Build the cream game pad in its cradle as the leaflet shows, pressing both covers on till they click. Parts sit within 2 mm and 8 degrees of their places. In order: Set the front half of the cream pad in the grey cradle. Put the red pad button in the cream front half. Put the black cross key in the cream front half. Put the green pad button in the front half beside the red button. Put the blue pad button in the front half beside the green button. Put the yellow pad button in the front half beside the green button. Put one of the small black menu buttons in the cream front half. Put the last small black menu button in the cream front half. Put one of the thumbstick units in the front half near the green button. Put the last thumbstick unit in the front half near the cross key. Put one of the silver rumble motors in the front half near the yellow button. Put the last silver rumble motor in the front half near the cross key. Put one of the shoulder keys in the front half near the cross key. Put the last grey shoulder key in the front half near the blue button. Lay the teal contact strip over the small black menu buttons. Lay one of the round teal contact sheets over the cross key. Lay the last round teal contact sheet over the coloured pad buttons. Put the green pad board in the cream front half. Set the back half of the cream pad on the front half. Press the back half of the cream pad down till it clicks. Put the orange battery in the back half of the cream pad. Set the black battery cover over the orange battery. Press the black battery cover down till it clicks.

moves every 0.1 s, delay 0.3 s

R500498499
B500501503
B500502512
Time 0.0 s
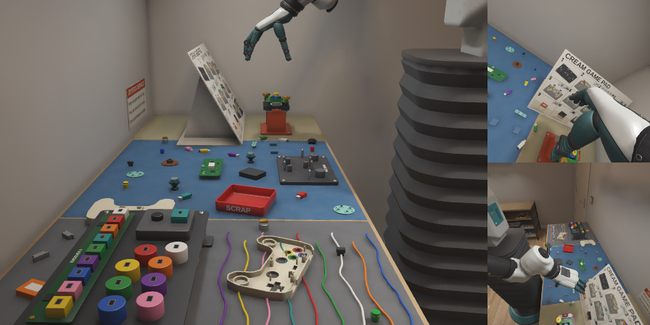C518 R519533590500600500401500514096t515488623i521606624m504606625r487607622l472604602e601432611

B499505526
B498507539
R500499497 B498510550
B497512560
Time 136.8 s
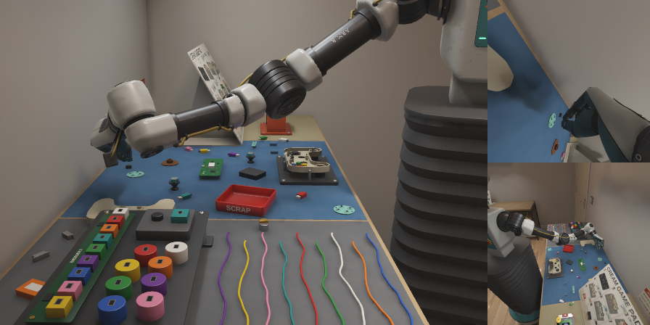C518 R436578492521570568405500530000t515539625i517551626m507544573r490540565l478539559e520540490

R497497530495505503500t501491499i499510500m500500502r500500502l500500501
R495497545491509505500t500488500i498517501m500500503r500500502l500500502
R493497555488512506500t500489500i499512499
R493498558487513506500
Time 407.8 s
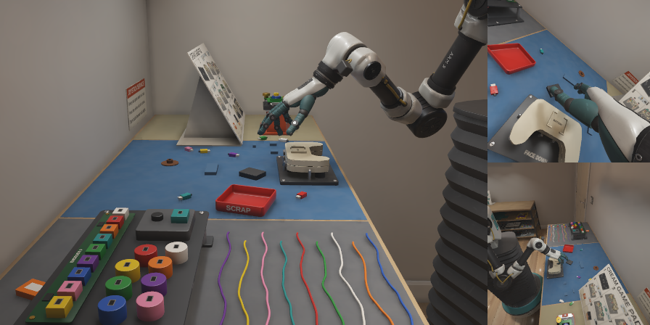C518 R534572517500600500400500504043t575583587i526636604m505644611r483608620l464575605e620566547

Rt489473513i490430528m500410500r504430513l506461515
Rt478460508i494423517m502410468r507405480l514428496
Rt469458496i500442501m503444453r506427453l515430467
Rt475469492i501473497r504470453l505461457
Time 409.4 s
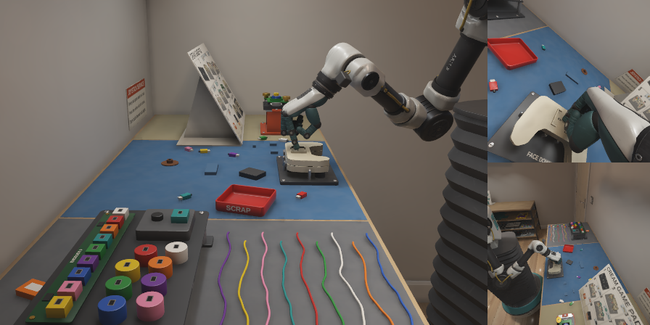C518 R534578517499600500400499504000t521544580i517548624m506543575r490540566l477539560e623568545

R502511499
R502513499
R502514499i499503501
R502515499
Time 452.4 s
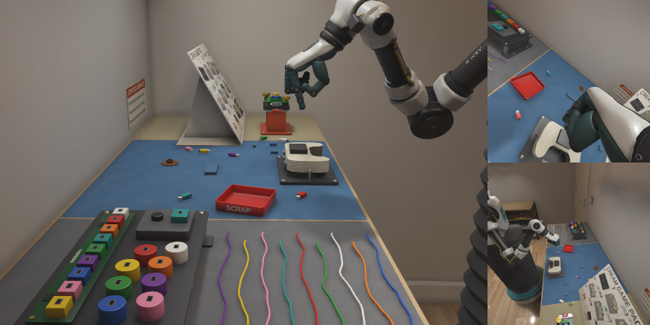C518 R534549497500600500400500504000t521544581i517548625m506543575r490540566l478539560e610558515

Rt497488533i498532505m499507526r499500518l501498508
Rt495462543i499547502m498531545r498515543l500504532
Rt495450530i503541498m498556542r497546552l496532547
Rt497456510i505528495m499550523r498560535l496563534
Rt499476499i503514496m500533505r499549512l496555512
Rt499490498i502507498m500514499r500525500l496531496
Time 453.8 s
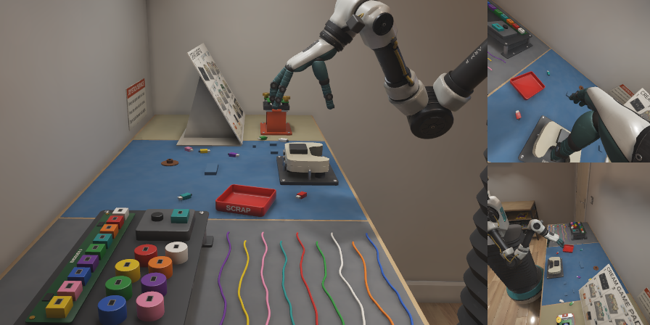C518 R534549497500600500400500504096t515487623i521606624m504606625r487606621l473602604e610558515

hold
hold
hold
hold
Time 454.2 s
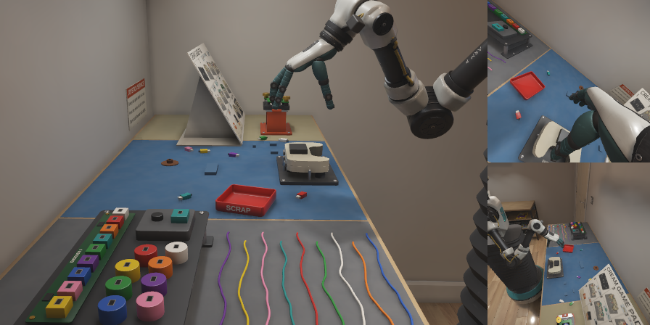C518 R534549497500600500400500504096t515488623i521606624m504606625r487606621l473601604e610558515

hold
hold
hold
hold
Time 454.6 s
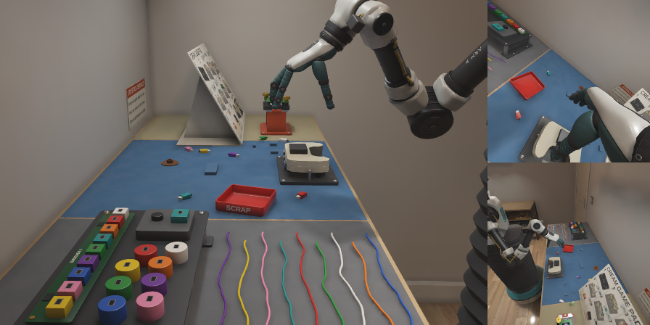C518 R534549497500600500400500504096t515488623i521606624m504606625r487606621l473601604e610558515

done
